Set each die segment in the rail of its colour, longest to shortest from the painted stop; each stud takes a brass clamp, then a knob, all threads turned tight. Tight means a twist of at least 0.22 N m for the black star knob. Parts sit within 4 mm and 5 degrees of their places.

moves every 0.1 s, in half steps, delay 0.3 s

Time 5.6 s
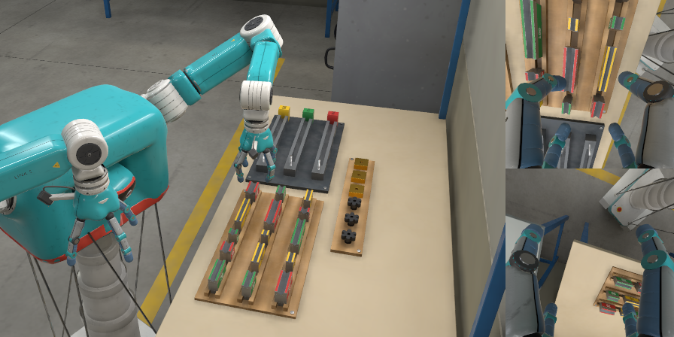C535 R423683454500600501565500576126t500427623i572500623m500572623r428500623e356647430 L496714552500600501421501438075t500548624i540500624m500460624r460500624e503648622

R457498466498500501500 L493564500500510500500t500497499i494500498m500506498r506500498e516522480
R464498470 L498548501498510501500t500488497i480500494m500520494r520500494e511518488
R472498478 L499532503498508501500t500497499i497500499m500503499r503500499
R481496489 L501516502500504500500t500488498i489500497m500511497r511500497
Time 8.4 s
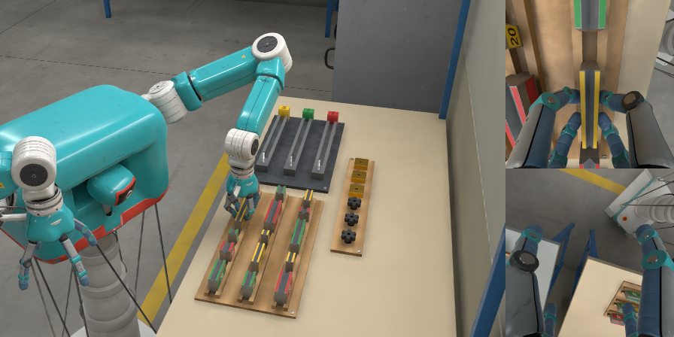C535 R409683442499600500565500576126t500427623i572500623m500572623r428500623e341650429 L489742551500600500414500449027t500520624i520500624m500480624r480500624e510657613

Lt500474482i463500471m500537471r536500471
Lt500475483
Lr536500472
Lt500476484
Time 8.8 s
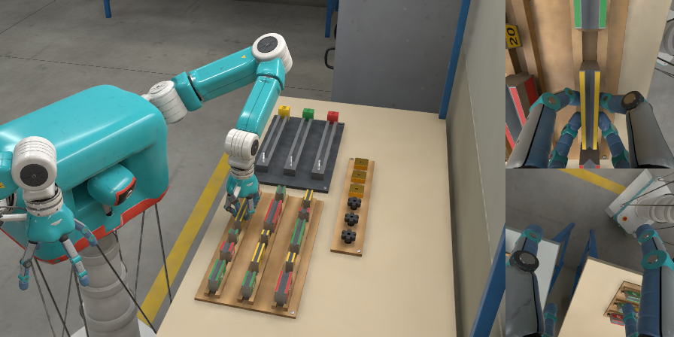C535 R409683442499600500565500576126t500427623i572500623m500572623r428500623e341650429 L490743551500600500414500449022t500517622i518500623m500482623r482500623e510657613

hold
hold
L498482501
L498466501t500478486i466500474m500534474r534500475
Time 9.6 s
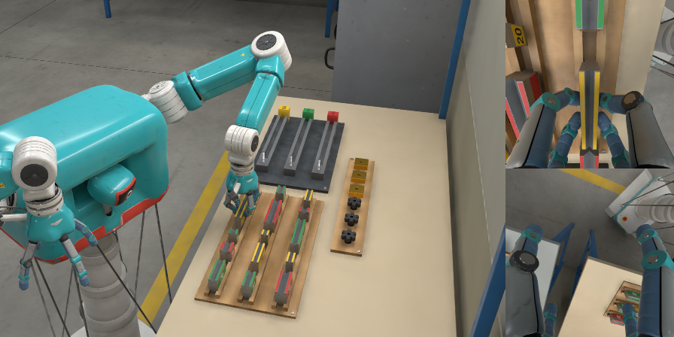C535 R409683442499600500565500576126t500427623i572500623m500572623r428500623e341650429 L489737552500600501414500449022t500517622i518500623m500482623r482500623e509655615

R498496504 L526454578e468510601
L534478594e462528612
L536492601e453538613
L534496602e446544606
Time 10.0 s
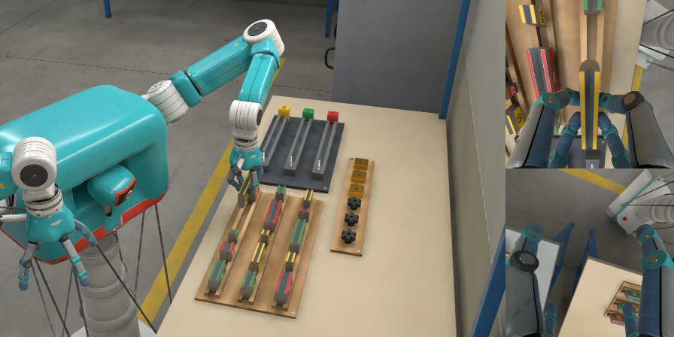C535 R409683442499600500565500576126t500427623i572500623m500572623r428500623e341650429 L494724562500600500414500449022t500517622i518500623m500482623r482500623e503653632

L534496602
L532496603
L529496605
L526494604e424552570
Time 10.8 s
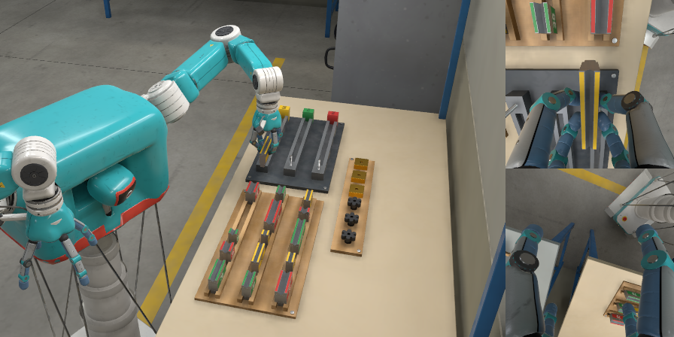C535 R409683442499600500565500576126t500427623i572500623m500572623r428500623e341650429 L508723607499600500414499449022t500517622i518500623m500482623r482500623e474674671

L520494606e433492521
L520494606t500476485i463499471r536499472e443490515
L520494606i463499471r536499472e452484510
L520494606i463499471r536499472e463484505
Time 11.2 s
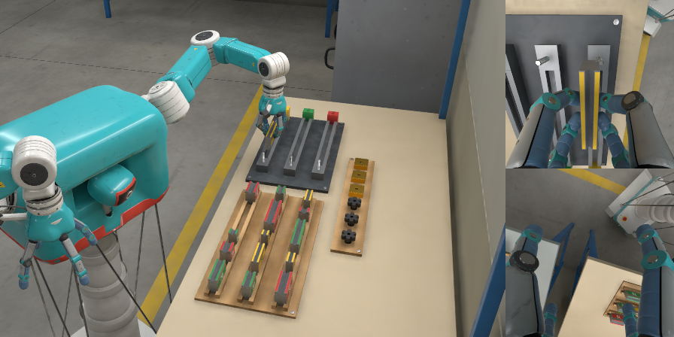C535 R409682442499600500565500576126t500427623i572500623m500572623r428500623e341650429 L512724630499600500414499449022t500517622i518500623m500482623r482500623e458677678

L519494604i463499470m500537470r536499471e472494504
L518494602499500498500i463499470r536499471e481490500
L519498600i463499470r536499471e489480498
L518504591i463499470r536499471e499488498
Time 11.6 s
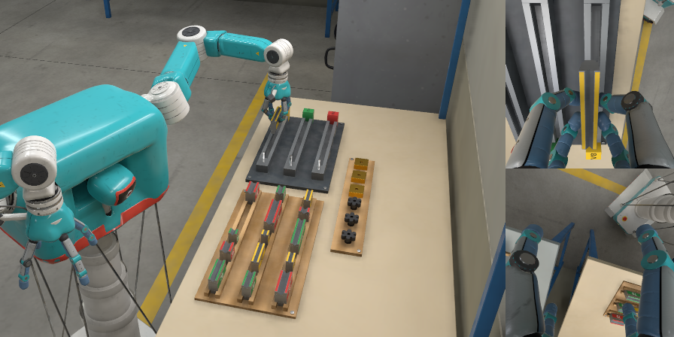C535 R409683442499600500565500576126t500427623i572500623m500572623r428500623e341650429 L517724654499600500414499449022t500517622i518500623m500482623r482500623e449675679

L511522562i463499470r536499471
L506538532i463498470r536498471
L502536511i463498470r536498471
L501524502i463498470r536498471
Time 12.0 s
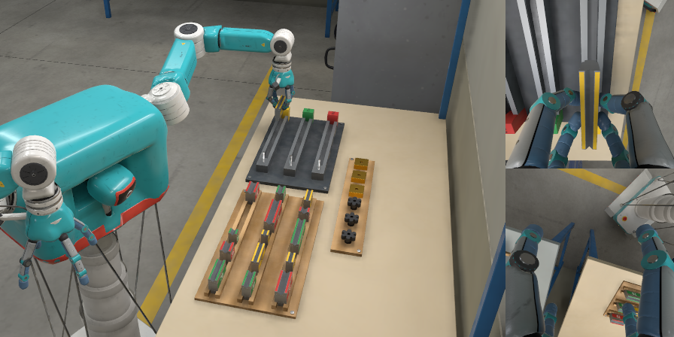C535 R409682442499600500565500576126t500427623i572500623m500572623r428500623e341650429 L520727673500600499414499449022t500517622i518500623m500482623r482500623e448673679

L499508498502500499500i463498470r536498471e503492498
Li463498470r536498471
L499494498i463498470r536498471
Lt500477485i463498470r536498471
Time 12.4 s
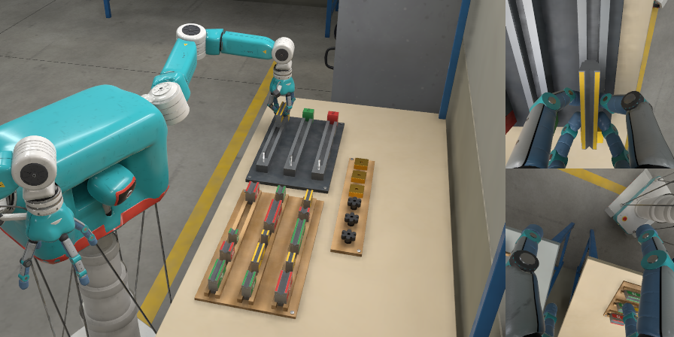C535 R409682442499600500565501576126t500427623i572500623m500572623r428500623e341650429 L521734674500600500414500449022t500517622i518500623m500482623r482500623e449673679

Li463498470r536498471
L496496500i463498470r536498471
L491500501501500497500i463498470r536498471e493492500
L491504501i463498470r536498471e492486498
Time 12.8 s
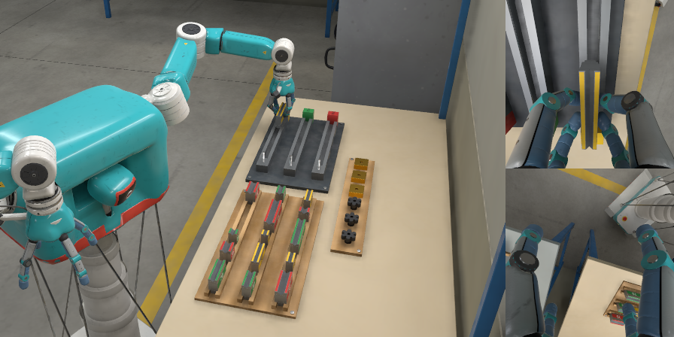C535 R409682442499600500565500576126t500427623i572500623m500572623r428500623e341650429 L521734674500600500414500449022t500517622i518500623m500482623r482500623e449672679

L496504500i463498471r536498472e501488497
L500504500t500477486i463498471r536498472e503490498
L500504500i463498470r536498471e505488497
L498504501i463498470r536498471e505488497
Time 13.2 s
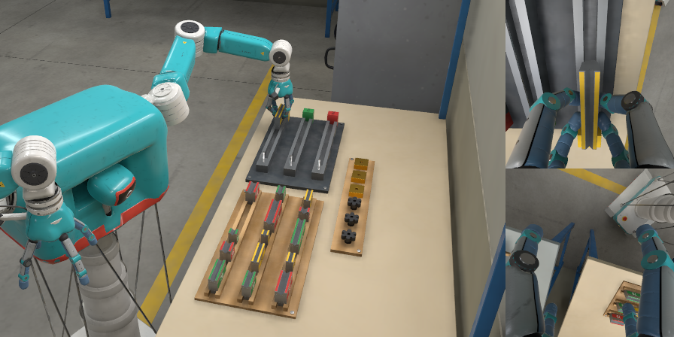C535 R409682442499600500565500576126t500427623i572500623m500572623r428500623e341650429 L520736674501600500414501449022t500517622i518500623m500482623r482500623e448670679

L500502500i463498470r536498471e505490497
L501500502i463498470r536498471e505492497
L500500504i463498470r536498472
Li463498470r536498471
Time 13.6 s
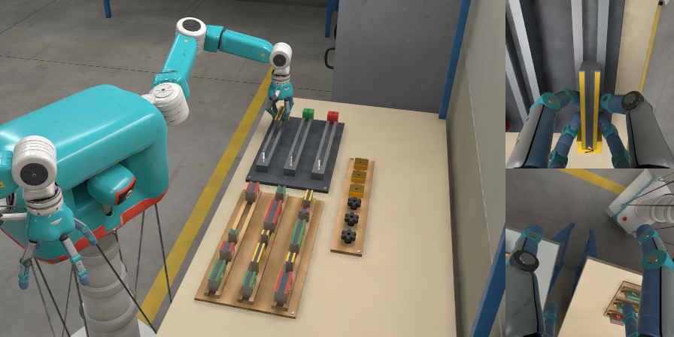C535 R409682442499600500565500576126t500427623i572500623m500572623r428500623e341650429 L520738675501600500414501449022t500517622i518500623m500482623r482500623e449668678

Li463498470r536498472
Li463498470r536498472
Li463498470r536498472
L498500501t500479488i466498474m500535474r534498475
L498498501t500490496i482499491m500518491r517499492
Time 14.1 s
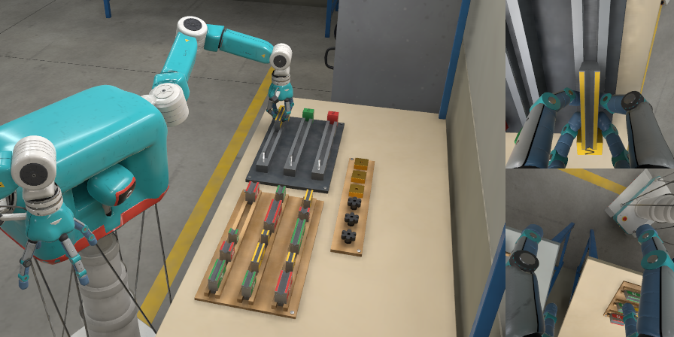C535 R409682442499600500565500576126t500427623i572500623m500572623r428500623e341650429 L520738675501600500414501449022t500517622i518500623m500482623r482500623e449668678

Lt500501500i500500501m500499500r500500501
L498496501t500502500i502500500m500498500r498500500
L498494501t500502500i503500500m500497500r497500500
L500494500t500503499i503500499m500497499r496500499
L500492500t500510500i510500499m500490499r490500499
L500478500t500518500i516500499m500484500r484500500
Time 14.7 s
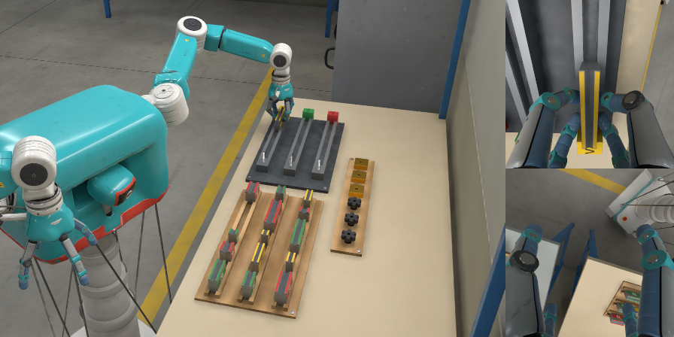C535 R409682442499600500565500576126t500427623i572500623m500572623r428500623e341650429 L520738675501600500414501449027t500520623i520500624m500479623r480500623e449668678

L498464501t500513500i513500500m500487500r487500500
L498458482t500506500i507500500m500493500
L501462454m500498500r497500500
L502474425
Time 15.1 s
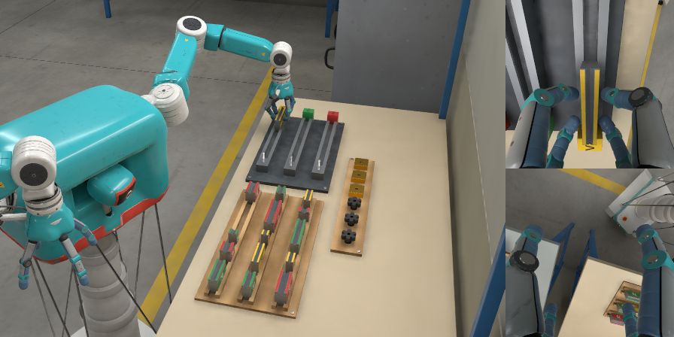C535 R409682442499600500565500576126t500427623i572500623m500572623r428500623e341650429 L520735675501600500414501449051t500533623i531500623m500468623r469500623e448667678

L502488404e519498497
L504496395e528500496
L504498395e540498491
L503498394e547498489
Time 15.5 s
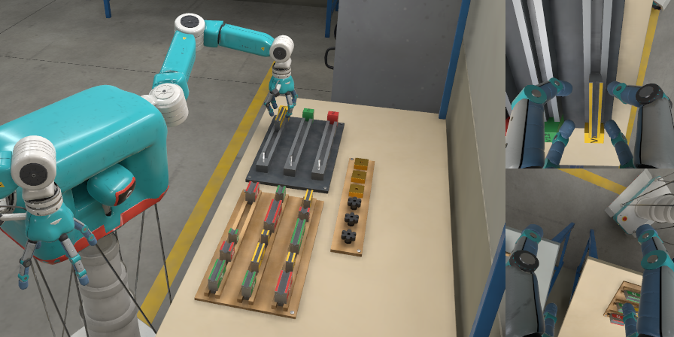C535 R409682442499600500565500576126t500427623i572500623m500572623r428500623e341650429 L520728663501600501414501449058t500536623i535500623m500464623r464500623e450665677

L503496394
L503498394498500501500
L503498394
L503498394
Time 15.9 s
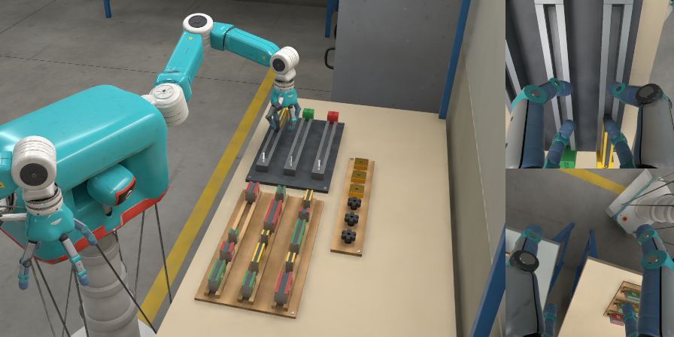C535 R409682442499600500565500576126t500427623i572500623m500572623r428500623e341650429 L521728639501600501414502449058t500536623i535500623m500464623r464500623e460664674

L501498395
L501498395
L504498395
L503498394
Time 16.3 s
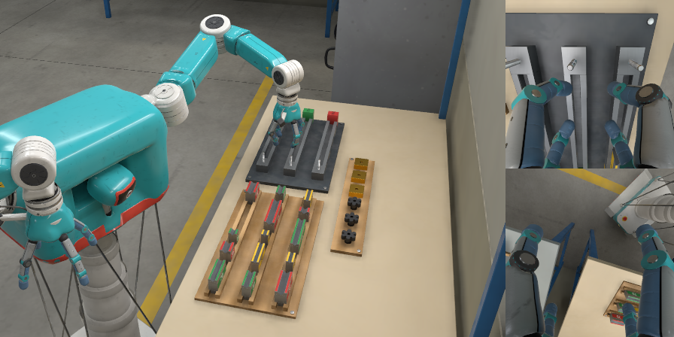C535 R409682442499600500565500576126t500427623i572500623m500572623r428500623e341650429 L522728615501600501414501449058t500536623i535500623m500464623r464500623e476664667

L503498394
L503496396498500501500
L503496396e564502419
L501496395
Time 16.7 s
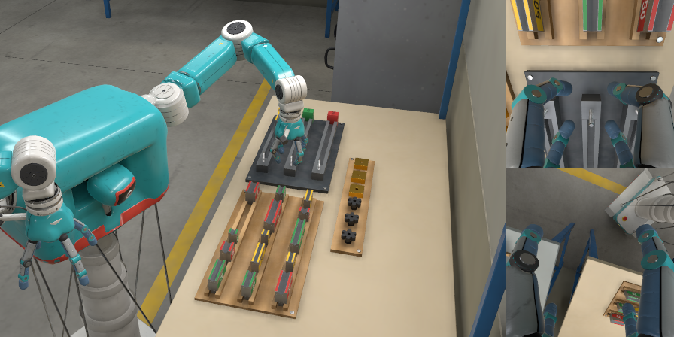C535 R409682442499600500565500576126t500427623i572500623m500572623r428500623e341650429 L523728592501600500414501449058t500536623i535500623m500464623r464500623e493665654

L503496394500500500500
L501498395
L501498395
L501498395
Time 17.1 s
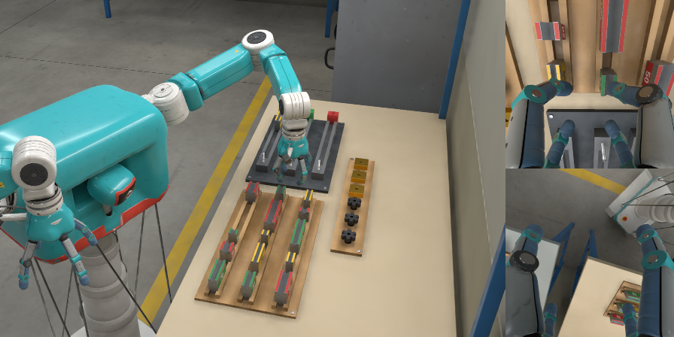C535 R409682442499600500565500576126t500427623i572500623m500572623r428500623e341650429 L523728568500600500414500449058t500536623i535500623m500464623r464500623e507666635

L503500396
L503508408
L502516425e507510426
L501522450e503506448
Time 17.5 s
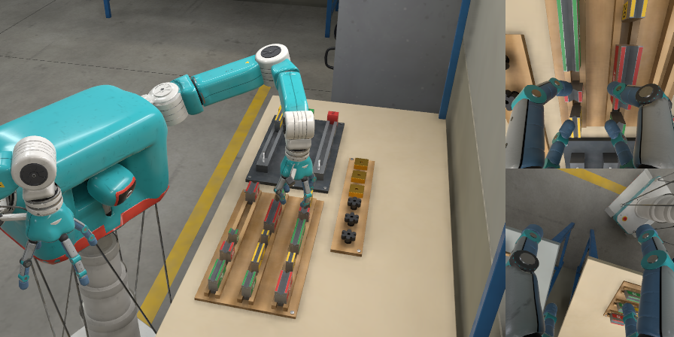C535 R409682442499600500565500576126t500427623i572500623m500572623r428500623e341650429 L524728544500600501414500449058t500536623i535500623m500464623r464500623e514668613

L499524472498502501500e503512467
L500516488
hold
L498498501
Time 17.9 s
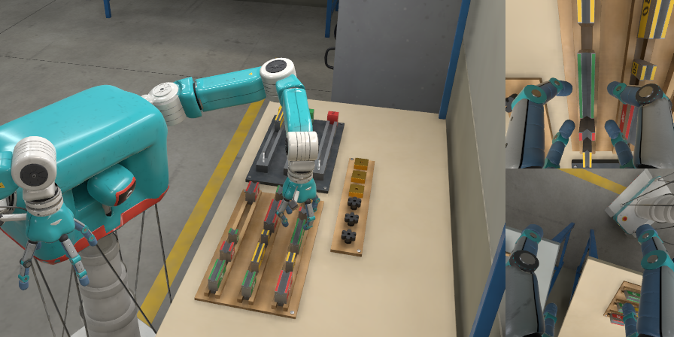C535 R409682442499600500565500576126t500427623i572500623m500572623r428500623e341650429 L525733529500600501414500449058t500536623i535500623m500464623r464500623e515670600

hold
hold
hold
L500508504502498499500t500496500i496500500m500505500r504500500
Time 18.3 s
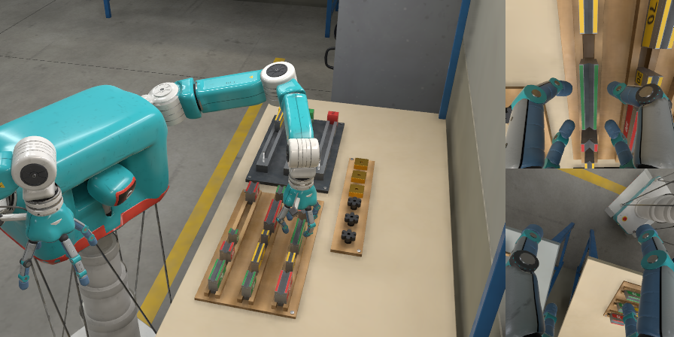C535 R409682442499600500565500576126t500427623i572500623m500572623r428500623e341650429 L525735528499600500413500450058t500536623i535500623m500464623r464500623e515671600

L502520506
L500526504t500496500i496500500r504500500
L498524501t500496500i496500500m500505500r504500500
L498518501t500496500i496500500m500505500r504500500
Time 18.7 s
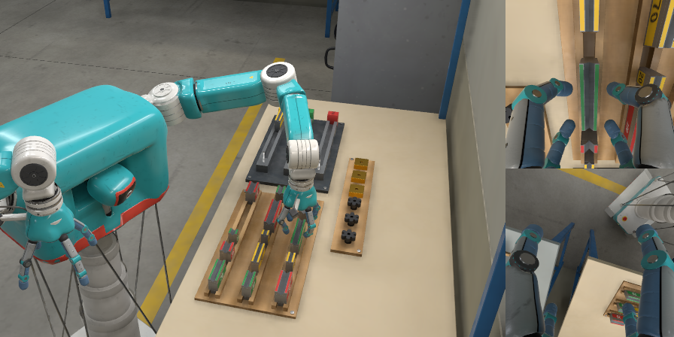C535 R409682442499600500565500576126t500427623i572500623m500572623r428500623e341650429 L525737529500600501414500449052t500533623i533500623m500467623r467500623e515672600

L498512501t500496500i496500500r504500500
L500506500t500496500i496500500m500505500r504500500
Lt500496500i496500500m500505500r504500500
Lt500496500i496500500r504500500
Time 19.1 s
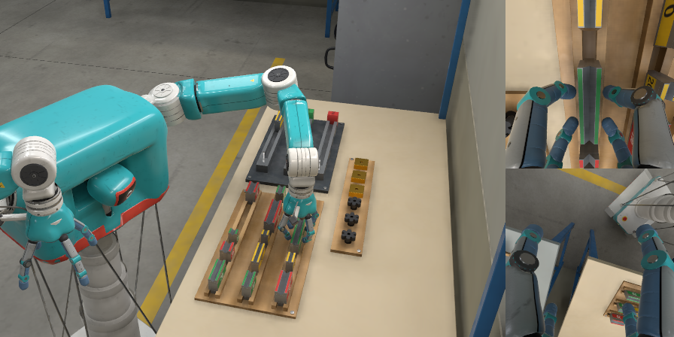C535 R409682442499600500565500576126t500427623i572500623m500572623r428500623e341650429 L525742529500600501414500449042t500528623i529500623m500472623r471500623e516674599

Lt500496500i496500500m500505500r504500500
Lt500501500i496500500m500505500r504500500
Li496500500m500499500r504500500
Lt500499500i499500500m500502499r501500500
Lt500488496i485500493m500517492r516500493
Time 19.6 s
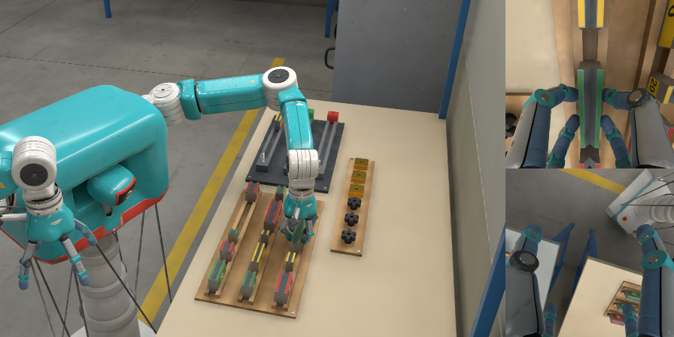C535 R409682442499600500565500576126t500427623i572500623m500572623r428500623e341650429 L525742529500600501414500449034t500525623i523500623m500477624r476500623e516675599

Lt500478490i471500483m500531482r529500483
Lt500473483i463500473m500538472r537500473
Lt500479488i471500482m500530481r529500482
Lt500482491i475500485m500527484r526500485
Lt500483491
hold
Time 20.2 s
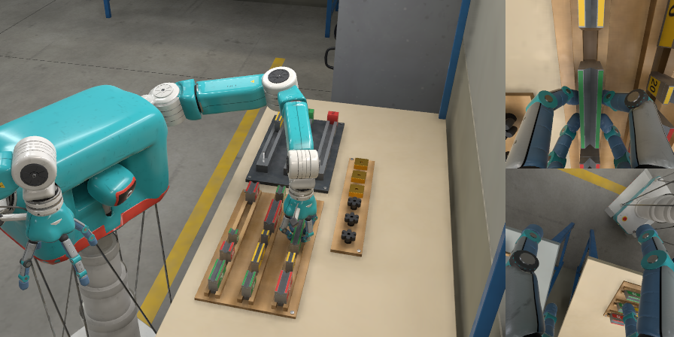C535 R409683442499600500565500576126t500427623i572500623m500572623r428500623e341650429 L525743529500600501414500449028t500521622i520500622m500480622r479500622e516675599

L498488501
L498474501
L498454501t500481490i473500484m500529482r528500484
L498434501t500479488i470500480m500532479r531500480
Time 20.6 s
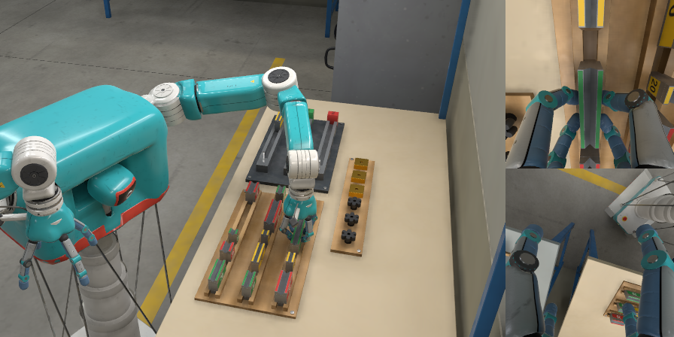C535 R409683442499600500565500576126t500427623i572500623m500572623r428500623e341650429 L525742529500600501414500449028t500521622i520500622m500480622r479500622e516675599

L499422517t500476486i467500477m500535475r534500477
L502424544t500475485i466500475m500536473r535500475
L504442573
L507466596
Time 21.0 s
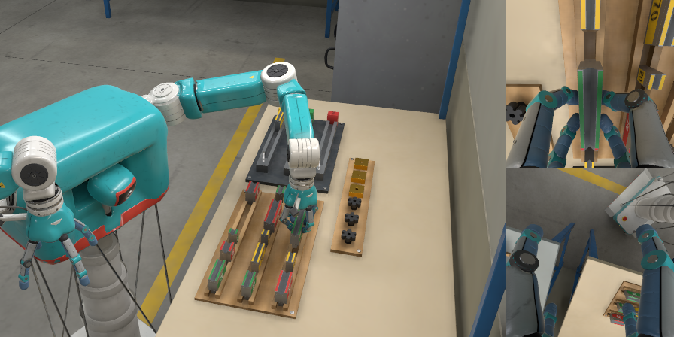C535 R409683442499600500565500576126t500427623i572500623m500572623r428500623e341650429 L525731530500600501414500449028t500521622i520500622m500480622r479500622e515670602

L509484606
L510492608
L510492608e466492595
L510492608e460490590
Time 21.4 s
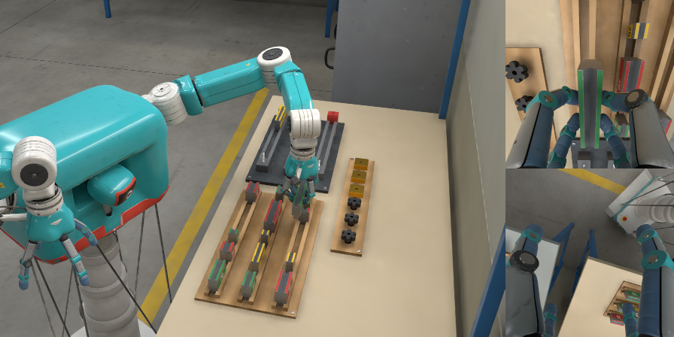C535 R409682442499600500565500576126t500427623i572500623m500572623r428500623e341650429 L527724550500600501414500449028t500521622i520500622m500480622r479500622e512666620

L510492608
L510494608500500500500
L509494606
L509492606
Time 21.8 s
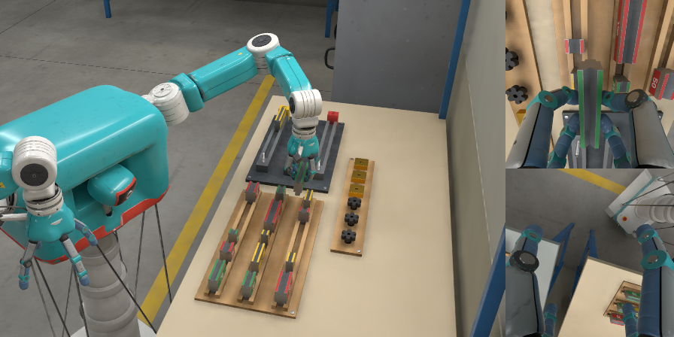C535 R409682442499600500565500576126t500427623i572500623m500572623r428500623e341650429 L530723574500600501414500449028t500521622i520500622m500480622r479500622e503665641

L510492608
L510494608
L509494606
L509492606
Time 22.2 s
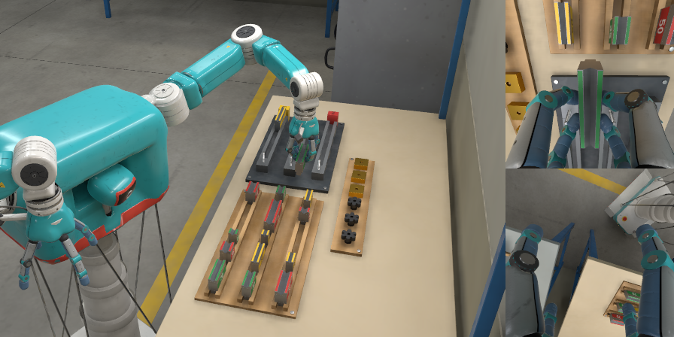C535 R409682442499600500565500576126t500427623i572500623m500572623r428500623e341650429 L532723597500600500414500449028t500521622i520500622m500480622r479500622e491665656

L510492608
L510492608e451502531
L510494608e458506527
L510492605
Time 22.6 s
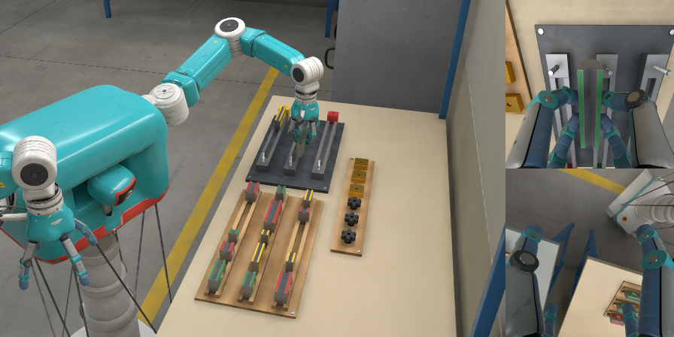C535 R409682442499600500565500576126t500427623i572500623m500572623r428500623e341650429 L535723621499600500414500449028t500521622i520500622m500480622r479500622e478664666

L509492606
L509494606
L510496605i466499476r535499475
L510498601i466499476r535499475
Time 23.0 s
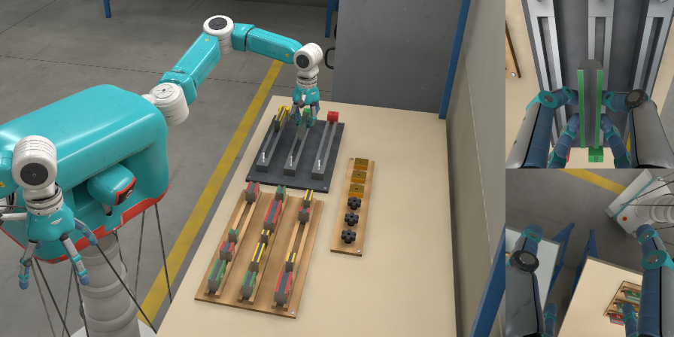C535 R409682442499600500565500576126t500427623i572500623m500572623r428500623e341650429 L537723645499600500414500449028t500521622i520500622m500480622r479500622e470664671

L506512579i466499476r535499476
L504530547i466499476r535499476e501510502
L501536521i466499476r535499476
L502530506i466499476r535499476
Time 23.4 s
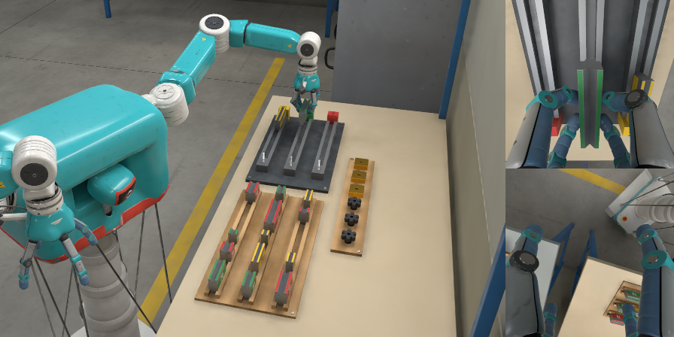C535 R409682442499600500565500576126t500427623i572500623m500572623r428500623e341650429 L539725666499600500414499449028t500521622i520500622m500480622r479500622e468664672

L498516501i466499476r535499476
Li466498476r535499476
Li466498476r535498476
Li466498476r535498476
